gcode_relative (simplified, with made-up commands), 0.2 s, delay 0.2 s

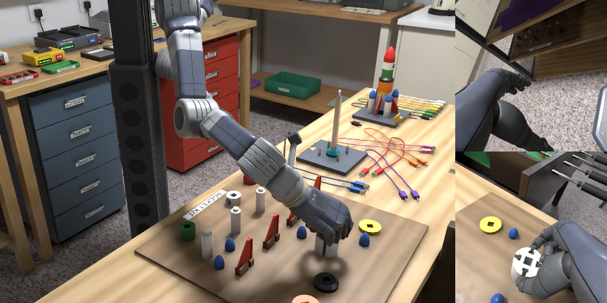R 461 -600 858, 11 39 -92, 96 -30 0, 27, tips 15 18 124, 15 75 125, 6 44 73, -10 40 65, -21 39 58. L 124 253 652, 0 0 -100, -100 0 0, 96, tips 15 12 123, 21 -106 124, 4 -106 125, -13 -107 122, -28 -104 102. Base. Camera 360 -1380 1428, -12 88 -45, 99 13 -1

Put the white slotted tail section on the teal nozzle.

T1 G91 G1 X0.1 Y1.2 Z16.7 A0.0 B0.0 C0.0 S10.8
T1 M100 (thumb) 0.0 1.3 -0.5
T1 M100 (index) -0.1 -1.2 0.2
T1 M100 (middle) 0.0 0.0 -1.2
T1 M100 (ring) 0.0 -0.1 -0.9
T1 M100 (little) -0.3 0.6 -1.1
